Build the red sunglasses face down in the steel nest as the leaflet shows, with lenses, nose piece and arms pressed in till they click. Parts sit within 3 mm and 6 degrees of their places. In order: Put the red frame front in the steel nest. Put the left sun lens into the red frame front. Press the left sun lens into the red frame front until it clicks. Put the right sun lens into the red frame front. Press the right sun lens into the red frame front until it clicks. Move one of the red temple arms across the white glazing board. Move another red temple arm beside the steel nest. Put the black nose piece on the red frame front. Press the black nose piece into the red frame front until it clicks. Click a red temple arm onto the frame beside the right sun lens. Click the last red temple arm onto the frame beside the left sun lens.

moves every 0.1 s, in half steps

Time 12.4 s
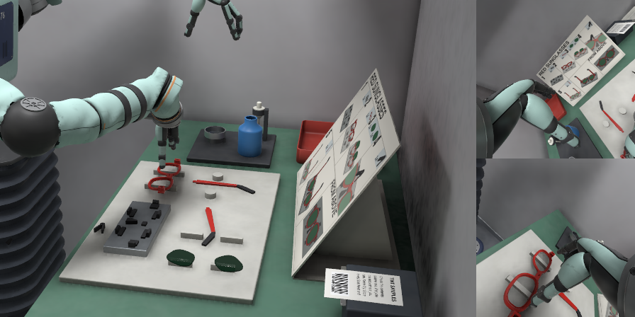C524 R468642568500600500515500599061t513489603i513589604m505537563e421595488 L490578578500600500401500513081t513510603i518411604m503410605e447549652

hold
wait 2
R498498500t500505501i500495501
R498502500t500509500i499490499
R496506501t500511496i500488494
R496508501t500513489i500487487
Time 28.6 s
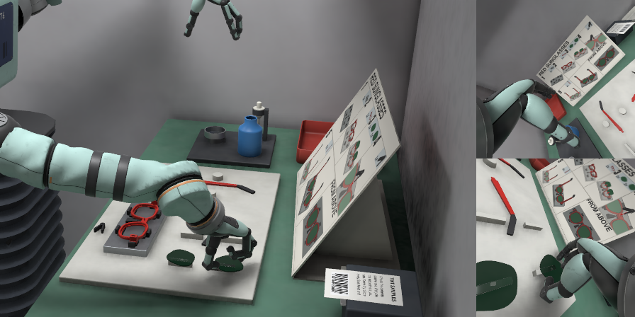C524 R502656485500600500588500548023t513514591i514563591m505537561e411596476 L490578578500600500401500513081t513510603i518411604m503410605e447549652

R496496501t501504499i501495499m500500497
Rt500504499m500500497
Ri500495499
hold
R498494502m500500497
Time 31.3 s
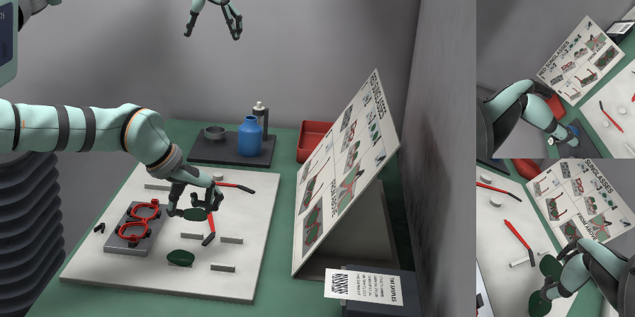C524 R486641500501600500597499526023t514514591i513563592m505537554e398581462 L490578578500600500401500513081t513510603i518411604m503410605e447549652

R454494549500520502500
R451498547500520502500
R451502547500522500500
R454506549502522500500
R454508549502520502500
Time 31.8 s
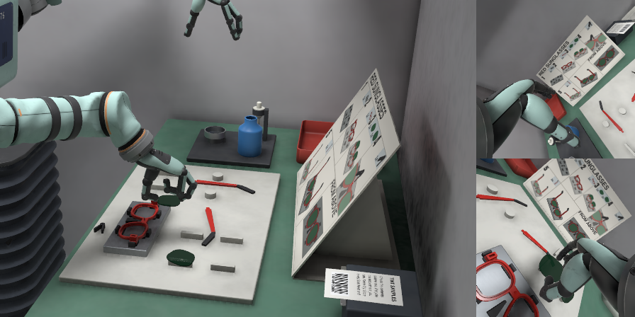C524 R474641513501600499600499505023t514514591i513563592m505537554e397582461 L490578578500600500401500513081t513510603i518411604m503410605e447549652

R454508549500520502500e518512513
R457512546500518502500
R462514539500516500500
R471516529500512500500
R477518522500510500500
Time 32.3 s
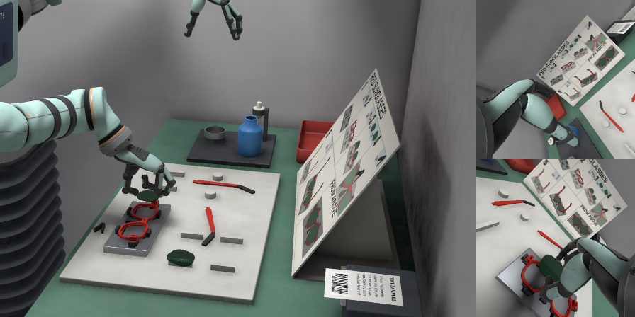C524 R462645525500600500599500488023t514514591i514563592m505537554e401587464 L490578578500600500401500513081t513510603i518411604m503410605e447549652

R486518513
R495514507
R498510502
R498506500
hold
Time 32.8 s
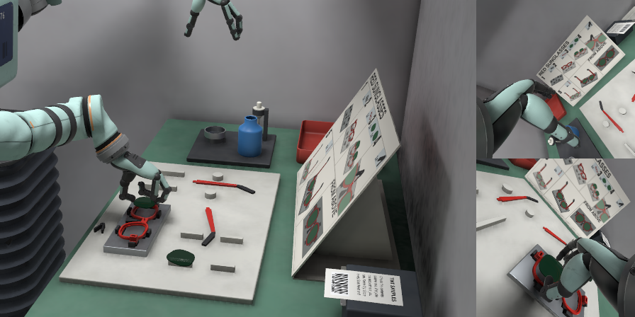C524 R461650526500600500599500485023t514514591i513563592m505537554e401590465 L490578578500600500401500513081t513510603i518411604m503410605e447549652

Rt499502499i500496499m500501500
Ri500497499m500500501
Rm500500502
Ri501497499
hold
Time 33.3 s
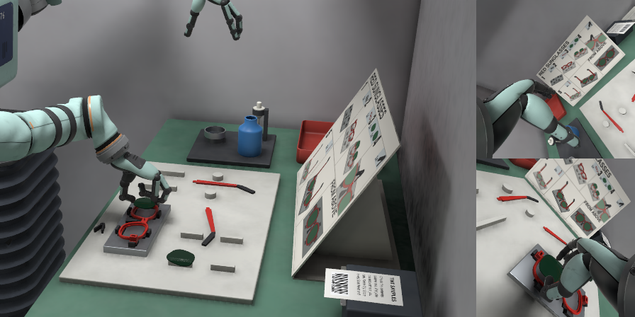C524 R461650526500600500599500485023t513515591i514563592m505537556e401590465 L490578578500600500401500513081t513510603i518411604m503410605e447549652

hold
R498500500498502500500
R498504498
R498508498500502502500
R498510498
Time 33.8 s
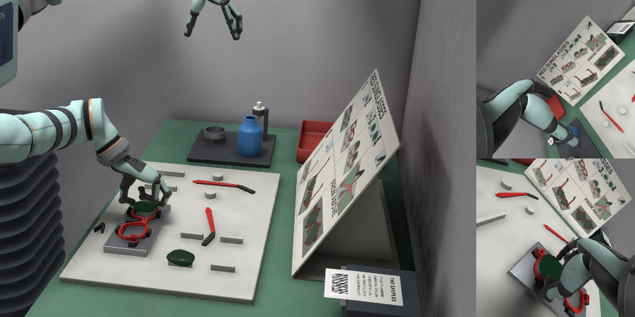C524 R461652526499600500599501484023t513515591i514563592m505537556e401591466 L490578578500600500401500513081t513510603i518411604m503410605e447549652

R498508500
R498504502
hold
Rt500501500i500497499m500500501
Ri500499500m500500501
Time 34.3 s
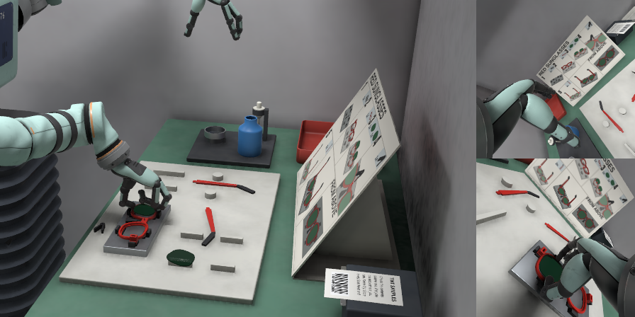C524 R461653526499600500599501484023t513515591i514563592m505537556e401592466 L490578578500600500401500513081t513510603i518411604m503410605e447549652

Rt500499500i500501500m500500499
Rt500498500i500502500m500500499
Rt499498500i500503500
Rt499494501i499507500m500500503
Rt500495501m500500504
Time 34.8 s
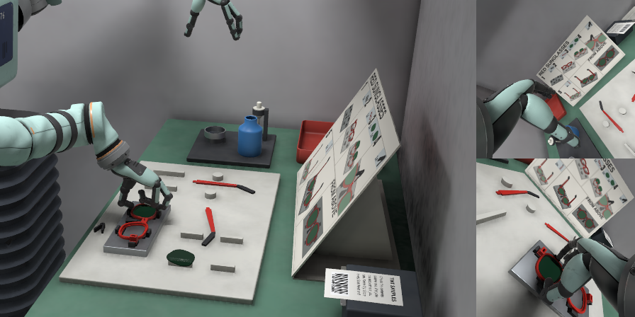C524 R461653526499600500599501484030t512510591i513568592m505537557e401592466 L490578578500600500401500513081t513510603i518411604m503410605e447549652

Ri499504500m500500505
Rt500499500
Rm500500502
hold
Rm500500501
R498494500
hold
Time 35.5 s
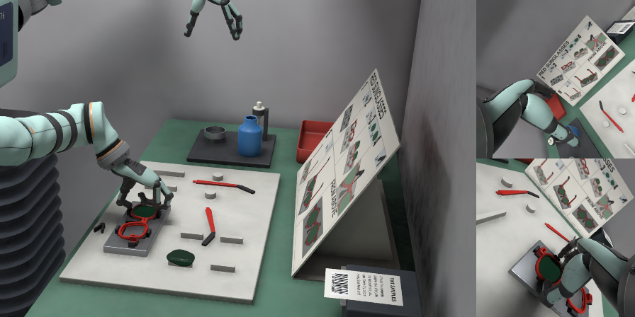C524 R461653526499600500599501484033t513508592i513570592m505537562e401592466 L490578578500600500401500513081t513510603i518411604m503410605e447549652

R498494502
R498494502t500503499i500497499
Rt501508499i501492500
Rt501511499i501488500
Rt501511499i501489500
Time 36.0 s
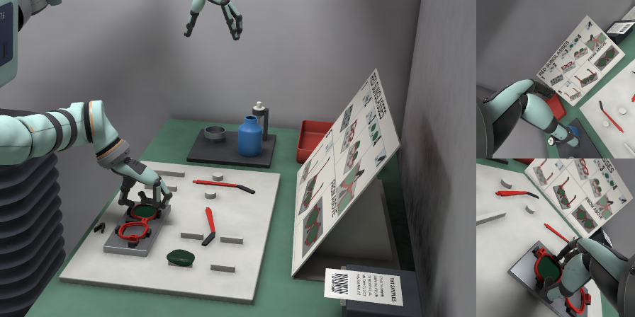C524 R461652526499600500599501484023t513515591i513563592m505537562e401592466 L490578578500600500401500513081t513510603i518411604m503410605e447549652

Rt500501499i500499499
Rt500502499i500499498m500500497
Rt500498500i500498500m500500501
Rt500501500m500500501
Rt501503501
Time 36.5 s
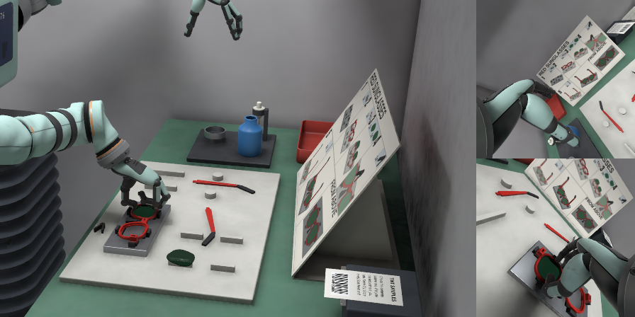C524 R461652526499600500599501484016t514519590i514558591m505537562e401592466 L490578578500600500401500513081t513510603i518411604m503410605e447549652

Rt500502500i500499500m500500499
Rm501500500
Ri500499500m501500500
Rt501502499i501496499m500500499
Rt501500500i500499500m499500500
Rt500503499i500498499m499500499
Rt500501501i500502501m500500501
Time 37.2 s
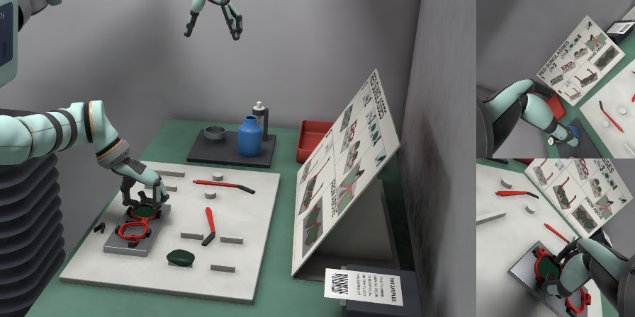C524 R461652526499600500599501484011t514522590i515555591m505537561e401592466 L490578578500600500401500513081t513510603i518411604m503410605e447549652

hold
hold
hold
R496500503
R496504503498500498500
R496506503
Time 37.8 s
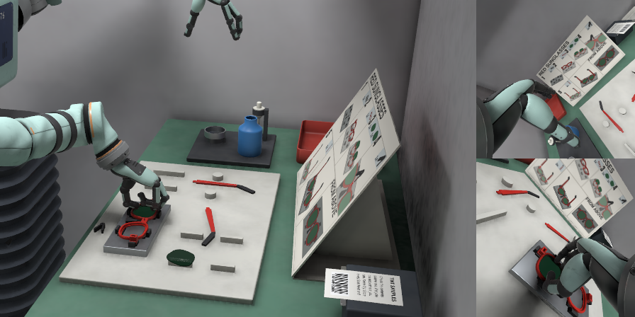C524 R460653526500600499599500484011t514523591i515556592m505537562e401592466 L490578578500600500401500513081t513510603i518411604m503410605e447549652

R498508500
R498510500
R496512501i499500500
R496516501
R498518500i499500501
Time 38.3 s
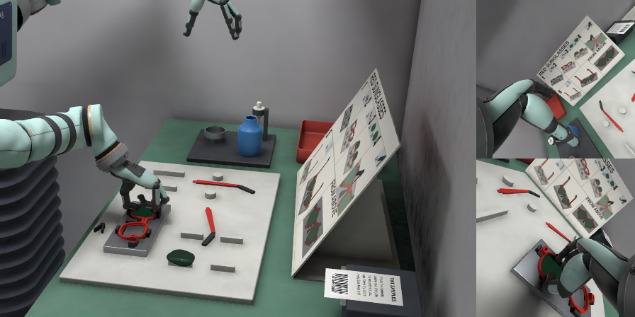C524 R460654526501600499599499484011t514523589i514556590m505537562e401593466 L490578578500600500401500513081t513510603i518411604m503410605e447549652

R498518500
R498520498t501499502
Rt501498502i499501503
hold
hold
R496514499t501498503
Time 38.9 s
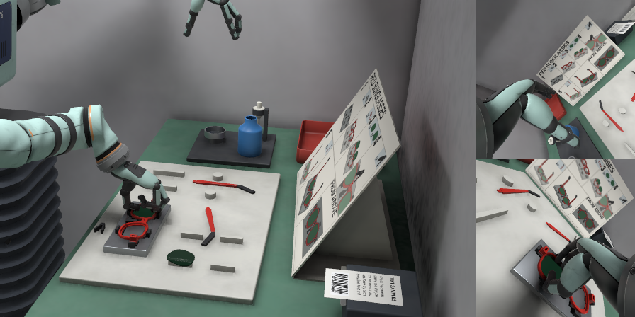C524 R461655526501600499599499484010t514523589i515556590m505537562e401594466 L490578578500600500401500513081t513510603i518411604m503410605e447549652

R496508499i499502504
R496494501
R496480501t501497502
R496464499
R496454501t500500499i500500499e505466495
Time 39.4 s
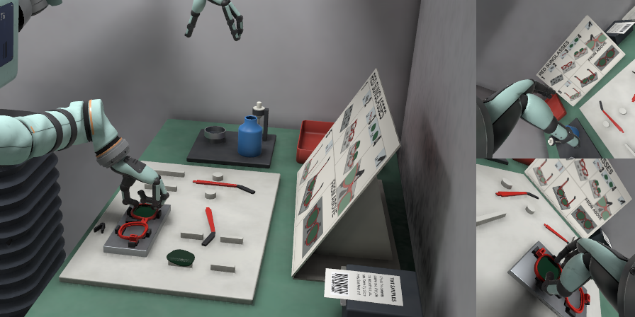C524 R460651526500600499599500484014t515521592i514557594m505537562e401591466 L491578578500600500401500513081t513510603i518411604m503410605e447549652

R496460503t499501499i500499498e506472497
R498472502
R500484502
Ri500500499
hold
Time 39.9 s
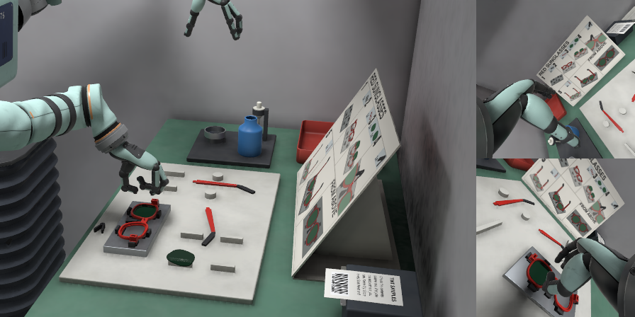C524 R460645526500600499599500484012t514522591i514556592m505537562e402587465 L490578578500600500401500513081t513510603i518411604m503410605e447549652

hold
hold
R493486493500496500500
R489472482500492500500
R484454466500486500500
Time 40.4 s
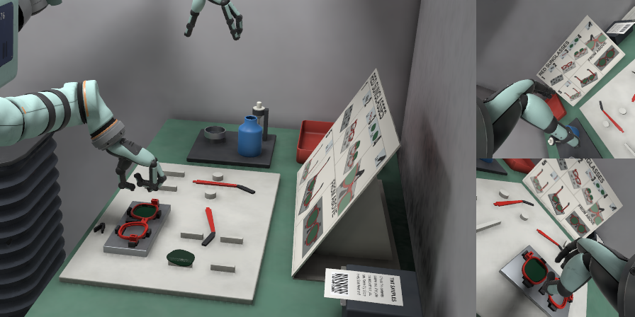C524 R459641523500600499599500488012t514522591i514557591m505537562e399584463 L490578578500600500401500513081t513510603i518411604m503410605e447549652

R478438453500480500500
R469426438500474500500
R465418427500470500500
R462418419502466502500
R461424417502464502500
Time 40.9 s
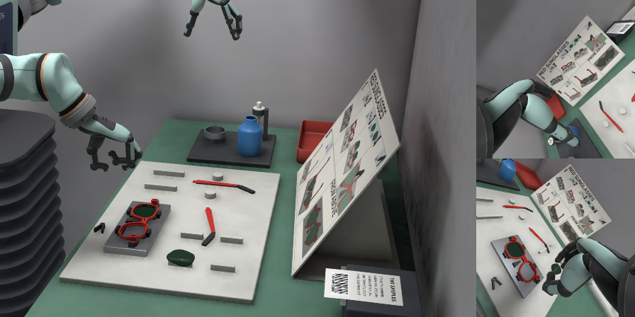C524 R450621504500600500599500516012t514522591i514557591m505537562e375563453 L490578578500600500401500513081t513510603i518411604m503410605e447549652

R466436423500466502500
R470448432500472500500
R479464449502480500500
R486476468500486500500
R491488485
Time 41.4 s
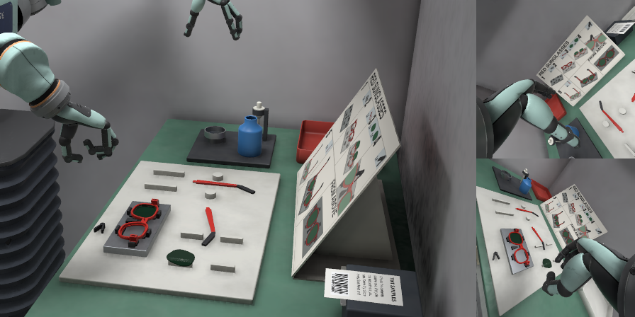C524 R444611489501600500593499536012t514522591i514557591m505537562e356550455 L490578578500600500401500513081t513510603i518411604m503410605e447549652

R495494497500498502500
hold
R498498502500500500500
hold
hold
B500499501
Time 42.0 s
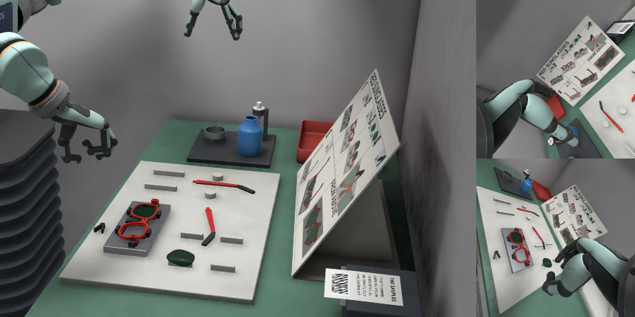C524 R444611489500600500593500536012t514522591i514557591m505537562e356550455 L490578578500600500401500513081t513510603i518411604m503410605e447549652

B499493510
B497481525
B496469541
B495459554
B494453562
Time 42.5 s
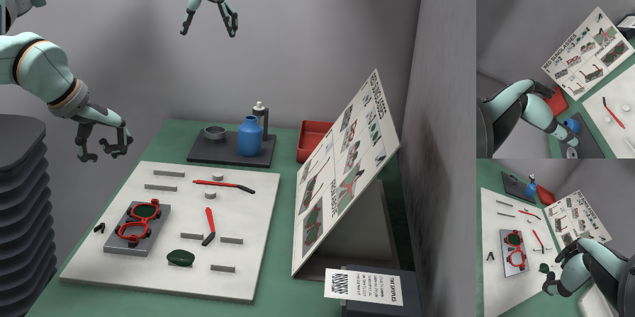C524 R452610489500600500588500547012t514522591i514557591m505537562e368550444 L487578583500600500400500501081t513510603i518411604m503410605e436549650

B494452563
B495455559
B496462549
B497473535
B498487518
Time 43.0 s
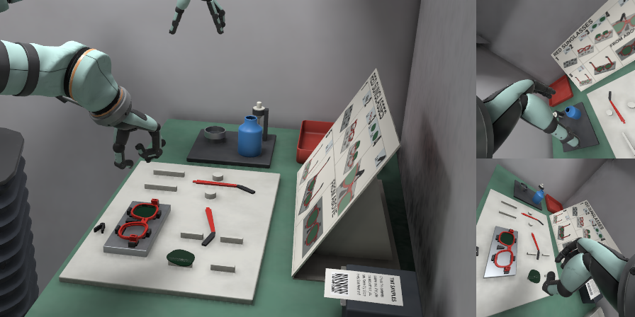C524 R465611488500600501578500563012t514522591i514557591m505537562e392550429 L482578586500600501402500482081t513510603i518411604m503410605e417549645

hold
hold
hold
hold
hold
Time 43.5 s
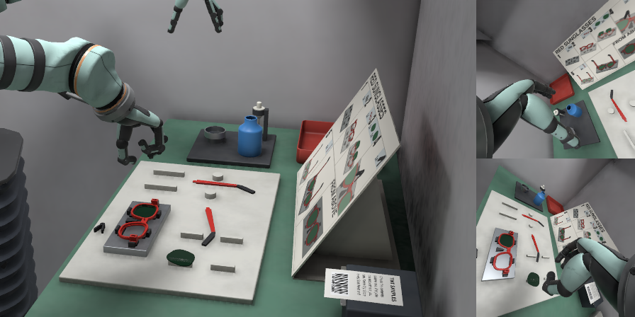C524 R466611489500600500577500564012t514522591i514557591m505537562e393550428 L481578588500600500402500480081t513510603i518411604m503410605e416549644

hold
hold
hold
hold
R504508503500498500500t500499499i500501500
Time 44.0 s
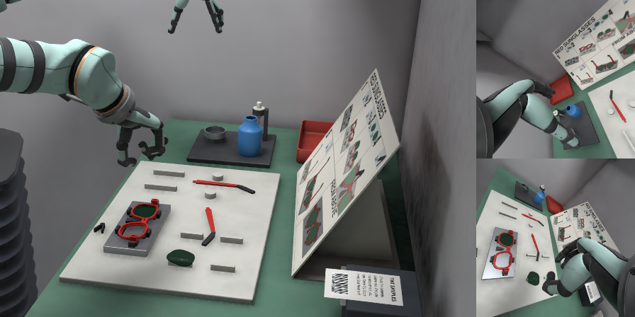C524 R466611489500600500577500564012t514522591i514557591m505537562e393550428 L481578588500600500402500480081t513510603i518411604m503410605e416549644

R512524500500494500500t499493500i499507500
R520542499500488500500t498489501i498512500
R528558500500484500500t499489501i499512501
R536576502500482498500t499492501
R540588502498480498500t500496500
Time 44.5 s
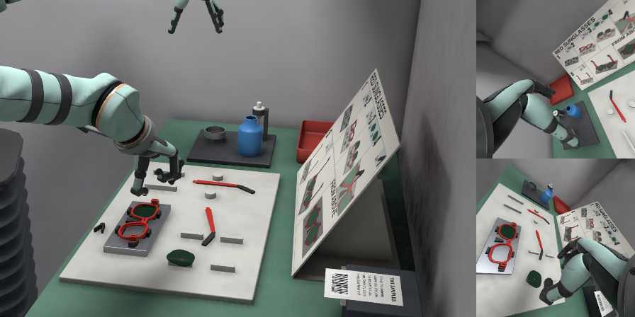C524 R473625489500600501569500573030t513510592i513569592m505537562e402559429 L481578587500600500402500480081t513510603i518411604m503410605e416549644

R538588502498482498500
R532582503498484498500
R520566501498488498500
R512548500500492498500
R506528501
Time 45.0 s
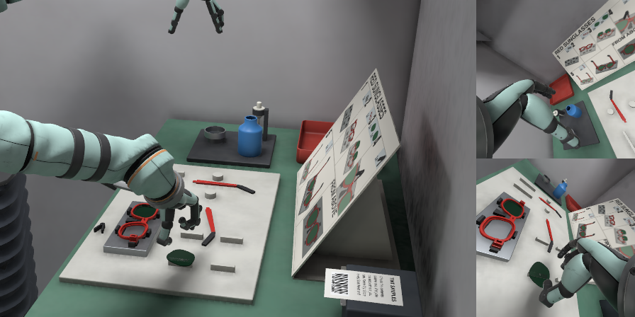C524 R481646489500600500558500582032t513509592i513570592m505537562e412574432 L481578588500600500402500480081t513510603i518411604m503410605e416549644

R502514502
R498504502498500500500
hold
hold
hold
hold
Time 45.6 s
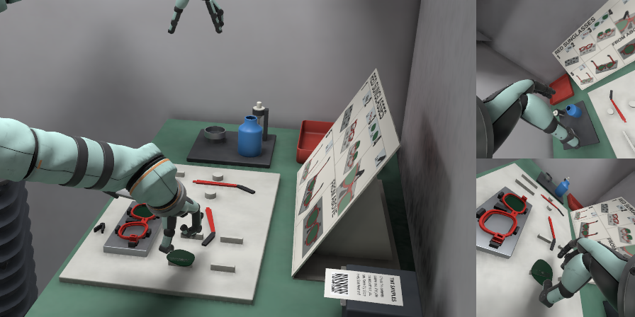C524 R481649489500600500558500582032t513509592i513570592m505537562e413575433 L481578588500600500402500480081t513510603i518411604m503410605e416549644

R498504502
R498512502
R498518502
R498520500
R498518500
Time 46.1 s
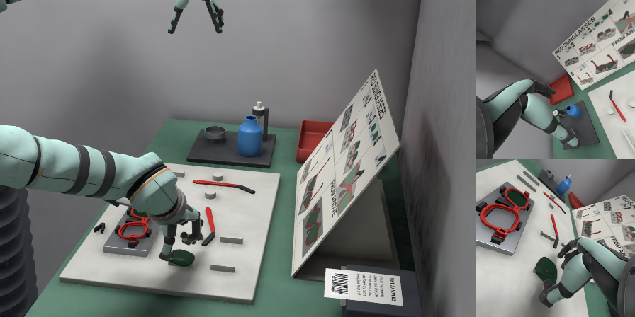C524 R481653489500600500558500582032t513509592i513570592m505537562e414578433 L481578588500600500402500480081t513510603i518411604m503410605e416549644

R498514502
R498508502
R498504502
hold
R498498502
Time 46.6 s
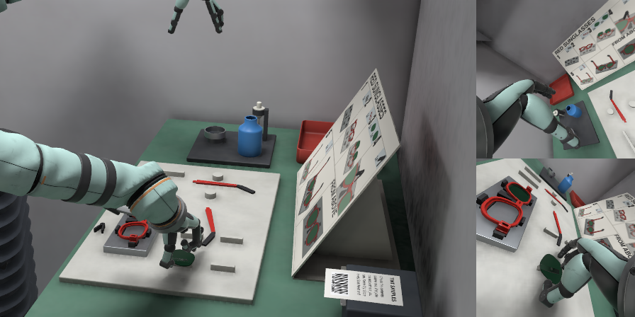C524 R481656489500600500558500582032t513509592i513570592m505537562e414579434 L481578588500600500402500480081t513510603i518411604m503410605e416549644

Rt500502499i500498499
Rt500504499i500495499
hold
Rt501505500i501495500
Rt501505500i501495500
Ri501495500
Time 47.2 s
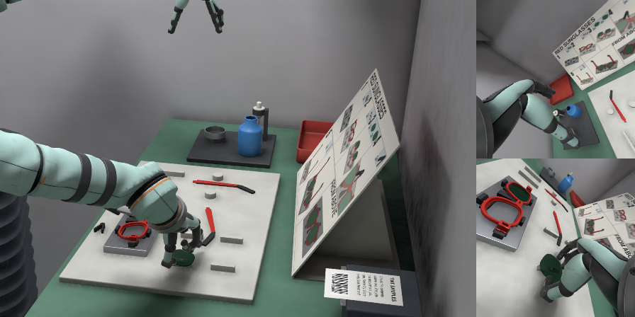C524 R482656489500600500558500582023t513515591i514563592m505537562e414579434 L481578588500600500402500480081t513510603i518411604m503410605e416549644

Rt500499500i500499500
Rt500500499i500498499m500500499
Rt500502499i500496498m500500497
hold
Rt500504499i500496499m500500497
Rm500500497
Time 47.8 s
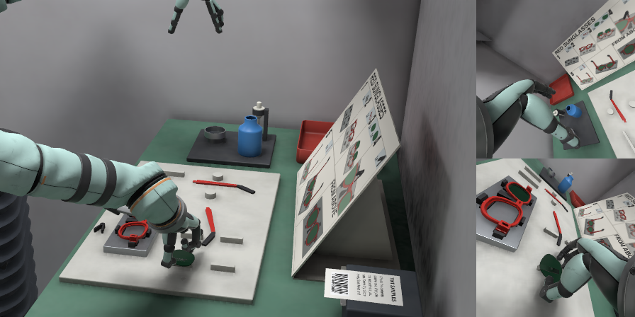C524 R481656489500600500558500582023t513514591i514563591m505537559e414579434 L481578588500600500402500480081t513510603i518411604m503410605e416549644

hold
Ri501495499m500500497
R498494502
R498490502
R498480502m500501498
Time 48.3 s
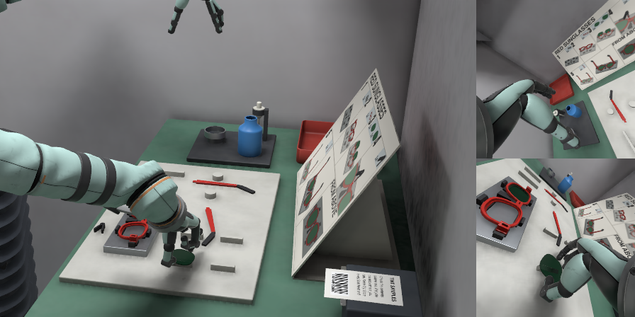C524 R482655489500600500558500582023t513514591i514563592m505537556e414579433 L481578588500600500402500480081t513510603i518411604m503410605e416549644

R498470502
R498462502
R498458502
R498466502
R498476502e500486500
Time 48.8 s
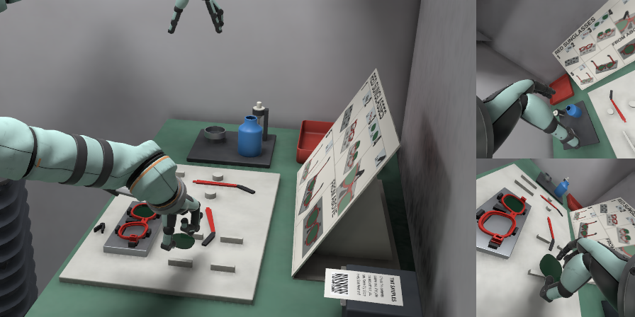C524 R481647489500600500558500582023t513515591i514563592m505538554e413574432 L481578588500600500402500480081t513510603i518411604m503410605e416549644

R498486502e504490503
R498492502
hold
hold
hold
